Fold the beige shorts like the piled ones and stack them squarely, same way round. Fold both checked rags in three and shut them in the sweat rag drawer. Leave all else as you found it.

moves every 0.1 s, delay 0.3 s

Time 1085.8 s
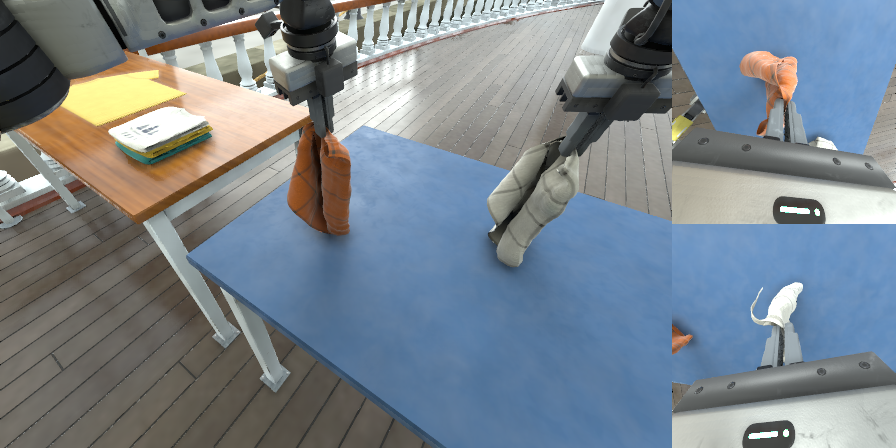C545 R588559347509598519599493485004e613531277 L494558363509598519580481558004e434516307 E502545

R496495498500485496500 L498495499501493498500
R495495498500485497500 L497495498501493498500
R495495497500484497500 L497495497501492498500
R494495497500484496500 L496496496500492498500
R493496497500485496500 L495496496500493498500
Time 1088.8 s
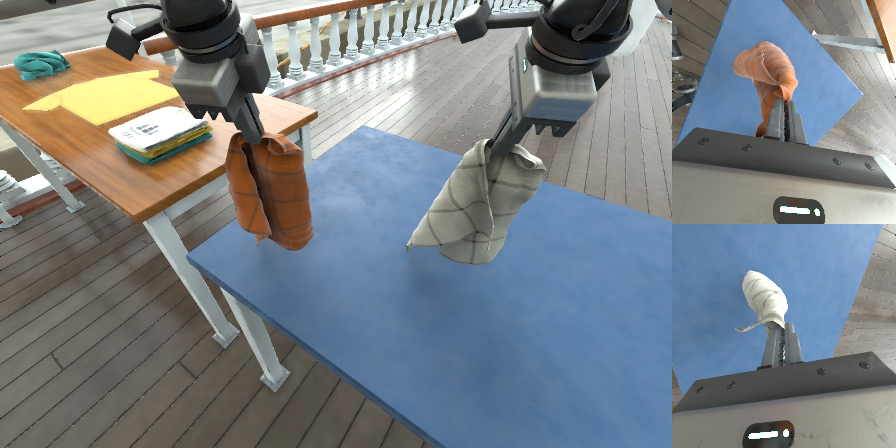C545 R553551335507594533520466592004e607523282 L471551344507594533520466592004e403510293 E502545

hold
hold
hold
hold
hold
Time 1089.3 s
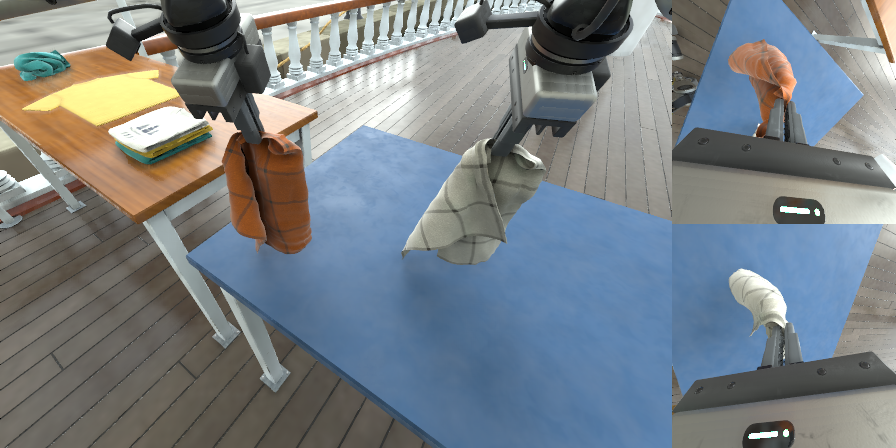C545 R553551335507594533520466592004e607523282 L471551344507594533520466592004e403510293 E502545

hold
hold
hold
hold
hold
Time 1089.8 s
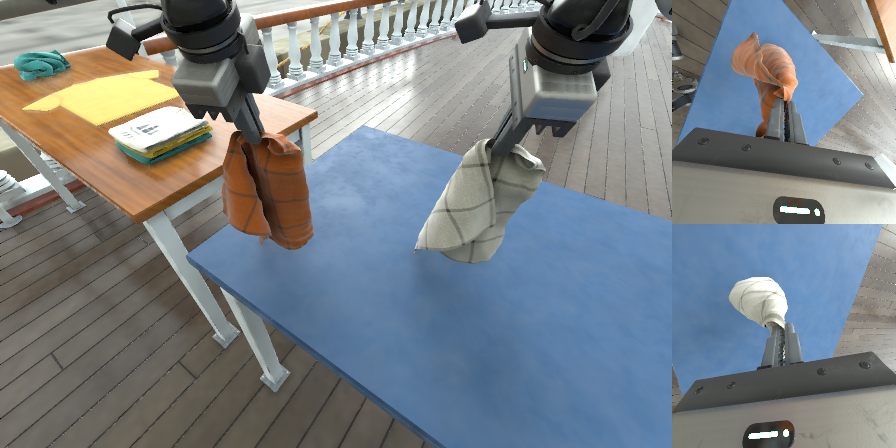C545 R553551335507594533520466592004e607523282 L471551344507594533520466592004e403510293 E502545

hold
hold
hold
hold
hold
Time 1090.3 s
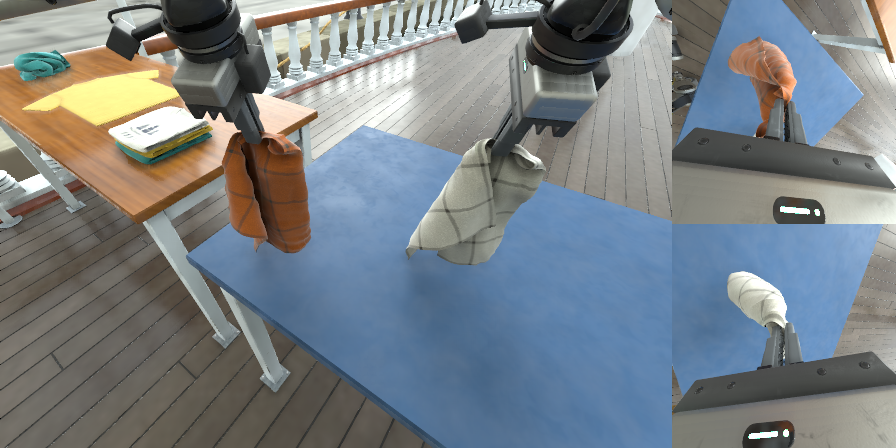C545 R553551335507594533520466592004e607523282 L471551344507594533520466592004e403510293 E502545

hold
hold
hold
hold
hold
